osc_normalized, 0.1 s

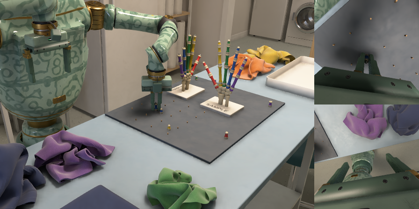R 381 -156 1040, 0 0 -100, 0 -100 0, 110. L 466 226 825, 1 -1 -100, 69 72 0, 13. Base. Camera 1238 -661 1391, -59 68 -43, 75 66 2

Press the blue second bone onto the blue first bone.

[0.000, 0.000, 0.000, 0.000, 0.000, 0.000, -1.00, 0.000, 0.000, 0.000, 0.000, 0.000, 0.000, 1.00, 0.000, 0.000, 0.000]
